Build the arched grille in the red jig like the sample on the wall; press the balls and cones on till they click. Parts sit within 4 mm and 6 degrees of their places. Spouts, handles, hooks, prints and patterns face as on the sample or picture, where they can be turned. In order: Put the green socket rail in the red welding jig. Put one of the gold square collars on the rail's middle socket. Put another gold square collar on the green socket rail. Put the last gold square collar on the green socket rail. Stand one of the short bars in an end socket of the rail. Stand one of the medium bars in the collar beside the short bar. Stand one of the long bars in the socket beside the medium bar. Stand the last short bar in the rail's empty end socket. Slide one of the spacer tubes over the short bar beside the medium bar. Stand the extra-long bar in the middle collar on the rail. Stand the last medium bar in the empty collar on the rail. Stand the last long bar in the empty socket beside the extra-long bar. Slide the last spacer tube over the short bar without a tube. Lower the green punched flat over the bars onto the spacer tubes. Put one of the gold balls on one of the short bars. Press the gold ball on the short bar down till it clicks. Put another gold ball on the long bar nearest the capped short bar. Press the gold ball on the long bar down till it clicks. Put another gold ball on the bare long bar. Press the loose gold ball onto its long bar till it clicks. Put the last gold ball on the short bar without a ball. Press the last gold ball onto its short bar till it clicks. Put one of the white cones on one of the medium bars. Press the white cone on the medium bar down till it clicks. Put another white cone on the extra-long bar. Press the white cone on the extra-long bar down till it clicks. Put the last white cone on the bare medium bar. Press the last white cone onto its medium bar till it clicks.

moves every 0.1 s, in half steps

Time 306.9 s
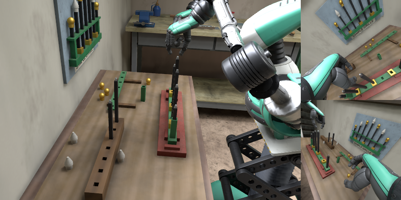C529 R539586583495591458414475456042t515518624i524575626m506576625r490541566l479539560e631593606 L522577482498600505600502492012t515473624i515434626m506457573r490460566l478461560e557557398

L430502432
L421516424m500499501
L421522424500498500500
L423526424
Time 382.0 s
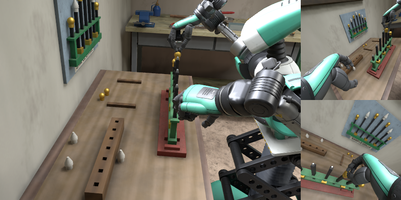C529 R528581501494599488403496523000t516542623i524555625m507557623r490540562l479540556e572566580 L528587388499590544581526448043t515482625i524424626m506425625r490460566l479461560e613599350

R496538500l500500498
R496520500t499497500i500502499m500501501r500501500l500500499e503496499
R493498501t499490501i500507500m500506502r500500502l500500502
R493482501t499486502i500511501m500509502l500500502
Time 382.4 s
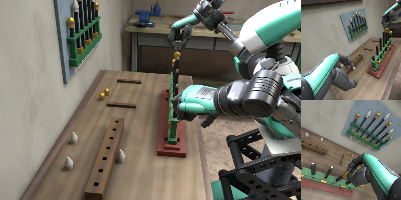C529 R527580502496599489403499523007t515537623i524559624m506559624r490540562l479540556e573565579 L527587388500590544581526448043t515482625i524424626m506425625r490460566l479461560e613599350

R496470500503498499500t499487502m500510502r500500502e508478493
R486472507502496501500t500493501r500500502l500500502e514476498
R467484513502494501500t500498500m500501500r500500502e510490502
R442514526503494499500t500494500i500506500m500505500r500500502l500500502e498512508
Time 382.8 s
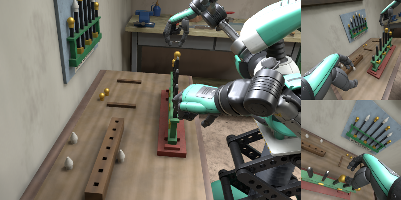C529 R523576503496599491402498520023t515528624i524566626m506566625r490540565l478540558e574562578 L528587388499590544581526448043t515482625i524424626m506425625r490460566l479461560e613599350

R419542533503494499500t500493500i500507500m500506500
R410556537503494499500
R412564536503492499500
R417566536504492502500m500501500
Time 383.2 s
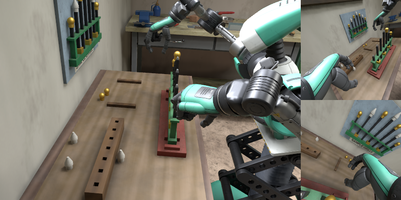C529 R505587511498600493401499515036t515521624i524572626m506572625r490540566l478540559e572569581 L527587388500590544581526448043t515482625i524424626m506425625r490460566l479461560e613599350

R415568536504492502500
R415568536502494501500e488530503
R415568536502494501500
R415566536504492502500
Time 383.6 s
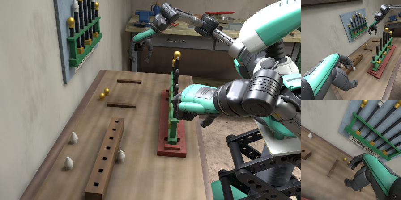C529 R488600518499600495400499510037t515521624i524573626m507573625r490540566l478540559e569575581 L527587388500590544581526448043t515482625i524424626m506425625r490460566l479461560e613599350

R415568536504492502500
R415566536502492501500
R416566534502494501500
R416568534504494502500e472526474
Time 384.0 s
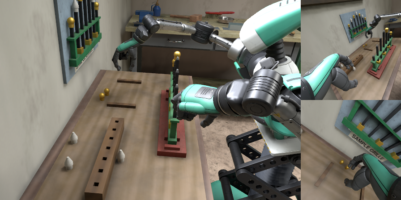C529 R471614526500600496400500504037t515521624i524573626m507573625r490540566l478540559e564583578 L527587388500590543581526448043t515482625i524424626m506425625r490460566l479461560e613599350

R417570532504492502500e470526469
R419572533502492501500e470530464
R424574531502494501500
R438572524504494502500
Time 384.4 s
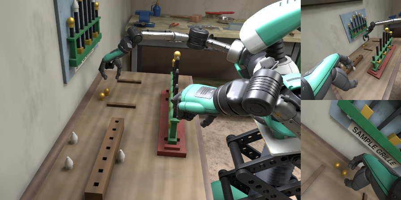C529 R455629533500600498400500499037t515521624i524573626m507573625r490540566l478540559e557588571 L527587388500590543581526448043t515482625i524424626m506425625r490460566l479461560e613599350

R455570516504494502500
R476554509
R490536502
R498516499
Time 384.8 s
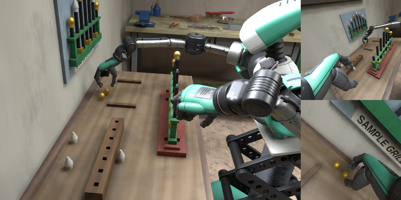C529 R450639534500600499400500497037t515521624i524573626m507573625r490540566l478540559e554594567 L527587388500590544581526448043t515482625i524424626m506425625r490460566l479461560e613599350

hold
hold
hold
R502500501
hold
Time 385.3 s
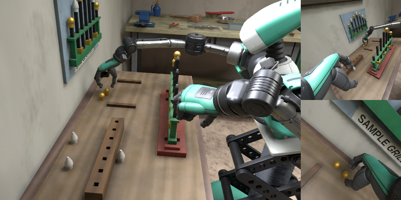C529 R450639534499600499400499497037t515521624i524573626m507573625r490540566l478540559e554594567 L527587388500590544581526448043t515482625i524424626m506425625r490460566l479461560e613599350

hold
hold
R500512500500498500500
R500524500
R500532500
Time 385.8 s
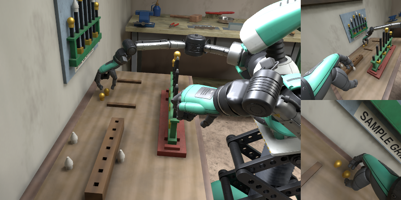C529 R450642534499600499400499496037t515521624i524573626m507573625r490540566l478540559e554596567 L527587388500590544581526448043t515482625i524424626m506425625r490460566l479461560e613599350

R500532500t500503500i500497500m500497500
R502528501t500505500i500494500m500495500
R502520501t500505500
R500510500t500505500i500494500m500495500
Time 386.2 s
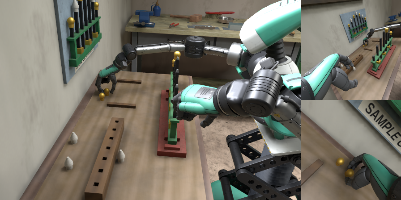C529 R450647534499600499400499496027t515525624i524567626m506568625r490540566l478540559e555598567 L527587388500590544581526448043t515482625i524424626m506425625r490460566l479461560e613599350

R500504500t500504500i500494500m500495500
Rt500504500i500494500m500495500
Rt500504500i500494500m500495500
Rt500504500i500494500m500495500
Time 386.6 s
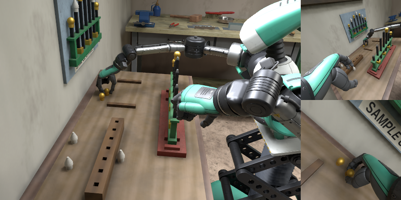C529 R450648534499600499400499496018t515529625i524561626m507563625r490540566l478540559e555598567 L527587388500590544581526448043t515482625i524424626m506425625r490460566l479461560e613599350

Rt500499500i500499500m500495500
Rt500504499i499497499m500499499
Rt501511497i499495498m500498498r500500499l501500499
Rt502517495i499493497m499496497r500500497l501500497
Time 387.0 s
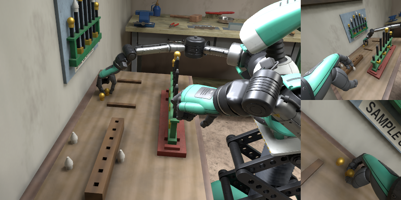C529 R450648534499600499400499496016t515530624i524560626m507561625r490540565l479540559e555598567 L527587388500590544581526448043t515482625i524424626m506425625r490460566l479461560e613599350

Rt502516495i499493497m499494497
R502496501t502514496i499492498r500500497
R503482499t501512497m500494498r500500497l500500498
R504462495l500500498e501478503
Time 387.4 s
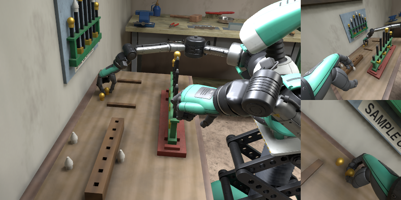C529 R451646534500600499400499496014t515531624i524559626m506561625r491540561l479540555e555598568 L527587388500590544581526448043t515482625i524424626m506425625r490460566l479461560e613599350

R519436482r500500497l500501498e508464512
R537418469t502512497i498493497m500495498r500500497l500501498
R556416455l500501498
R566424444r499501498l500501498
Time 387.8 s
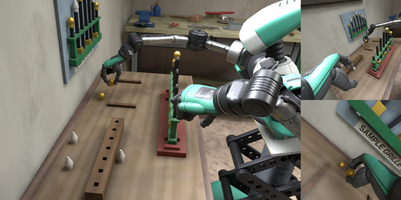C529 R459631527499600500400499496014t515531624i524559625m506561625r491540558l479541553e557591571 L527587388500590544581526448043t515482625i524424626m506425625r490460566l479461560e613599350

R572432441
R573434439
R573436437499500497500r500501499l500501499e513462506
R573436437
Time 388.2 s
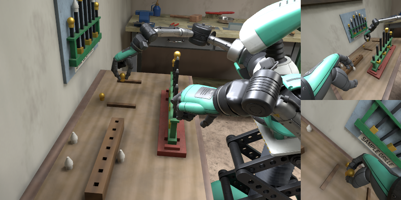C529 R473618515499600499400499496014t515531624i524559625m506561625r490541557l478542552e560584574 L527587388500590544581526448043t515482625i524424626m506425625r490460566l479461560e613599350

R573434437
R573434439r500502499
R573434439
R573436437e503458479
